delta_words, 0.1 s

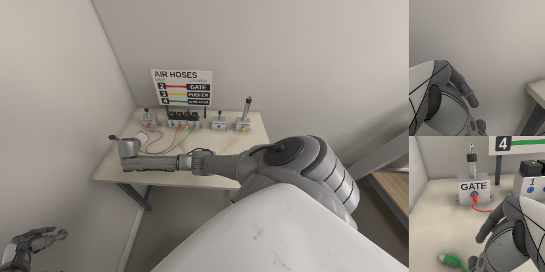R -402 627 521, -53 81 26, 43 0 90, 12, tips 16 31 122, 18 71 124, 7 47 80, -11 44 72. L -501 566 78, 9 82 57, 99 0 -15, 10, tips 17 -32 122, 18 -70 124, 7 -47 80, -11 -44 71. Base. Head -41 47. Camera 1475, 0 74 68, 100 0 0

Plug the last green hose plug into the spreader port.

R left 13 down 9 away 3 tipaway 0t500500500i500500500m500500500r500500500 L right 0 tipaway 0 open 1t500500500i500500500m500500500r500499499 B500500500 E501500
